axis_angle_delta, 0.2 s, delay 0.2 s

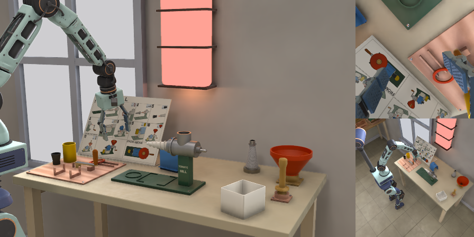R 551 -87 165, 27 6 -96, -90 36 -23, 94. Base. Camera -775 -1268 573, 82 54 -20, 55 -83 -1

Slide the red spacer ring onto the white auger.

position: 1.4 9.2 -4.4; rotation: 0.33 0.18 -0.92 11.4
